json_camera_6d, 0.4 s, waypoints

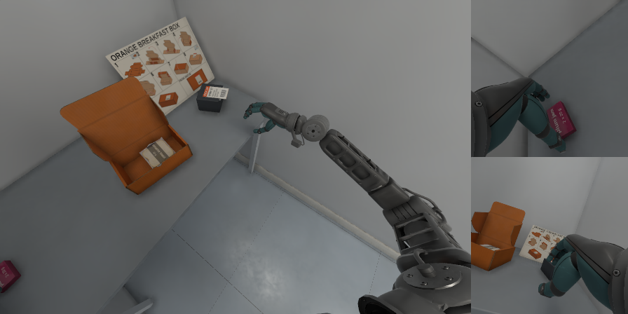R 62 -127 637, -64 20 74, -54 -81 -24, 50, tips 15 14 124, 21 79 125, 4 79 126, -13 80 121. L -702 339 474, -5 55 83, 85 46 -25, 93, tips 15 7 124, 21 -101 125, 4 -102 125, -12 -102 122. Base. Camera 1435, 0 -49 -87
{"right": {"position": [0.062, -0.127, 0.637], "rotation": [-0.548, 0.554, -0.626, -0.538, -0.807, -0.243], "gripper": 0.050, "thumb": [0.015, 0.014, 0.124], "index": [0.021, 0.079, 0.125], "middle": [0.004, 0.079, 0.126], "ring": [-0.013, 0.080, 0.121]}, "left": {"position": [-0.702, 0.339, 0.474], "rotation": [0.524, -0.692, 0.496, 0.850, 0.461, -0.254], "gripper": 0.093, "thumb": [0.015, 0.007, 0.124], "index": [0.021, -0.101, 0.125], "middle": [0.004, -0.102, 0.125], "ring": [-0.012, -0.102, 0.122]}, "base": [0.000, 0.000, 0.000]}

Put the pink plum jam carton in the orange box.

{"right": {"position": [0.062, -0.127, 0.637], "rotation": [-0.549, 0.554, -0.626, -0.538, -0.807, -0.242], "gripper": 0.050, "thumb": [0.015, 0.014, 0.124], "index": [0.021, 0.079, 0.125], "middle": [0.004, 0.079, 0.126], "ring": [-0.013, 0.081, 0.122]}, "left": {"position": [-0.705, 0.358, 0.505], "rotation": [0.546, -0.684, 0.483, 0.836, 0.483, -0.261], "gripper": 0.054, "thumb": [0.015, -0.006, 0.125], "index": [0.021, -0.088, 0.126], "middle": [0.004, -0.090, 0.125], "ring": [-0.012, -0.084, 0.122]}, "base": [0.000, 0.000, 0.000]}
